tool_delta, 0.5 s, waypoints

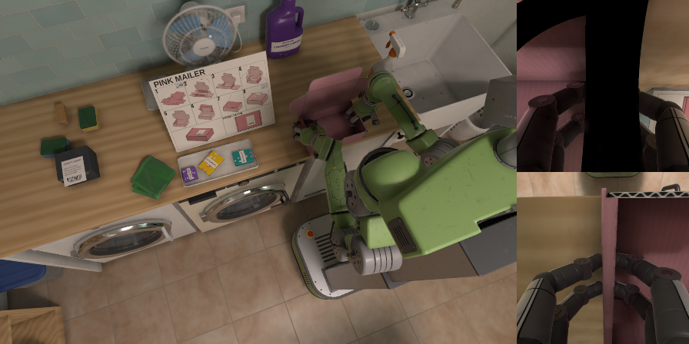R 426 1089 663, -2 100 7, -94 0 -34, 3, tips 18 -5 143, 18 14 144, -18 13 143, -18 -5 143. L 200 1082 624, -24 64 73, -95 0 -31, 5, tips 18 13 144, 18 -8 142, -18 -7 142, -18 13 143. Base. Camera 2021, 2 93 36, 100 -2 0

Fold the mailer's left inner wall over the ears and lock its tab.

R499502499500500500497t500519489i500469481m501468479r501532477 L501502500500501500495t500492497i500505499m500512494r500486495 B500500500
